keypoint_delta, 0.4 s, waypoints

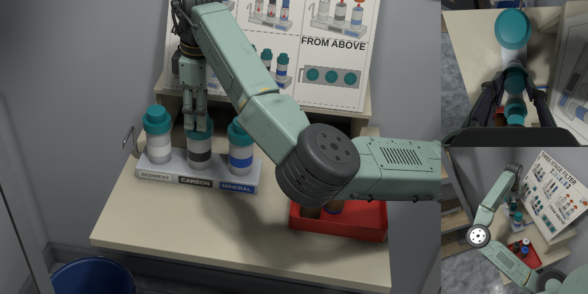R -35 625 835, 0 100 0, 22 0 98, 41. Base. Camera 791, 1 65 76, 100 -1 0

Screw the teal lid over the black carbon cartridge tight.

R500500500497499487503499514 B499500500
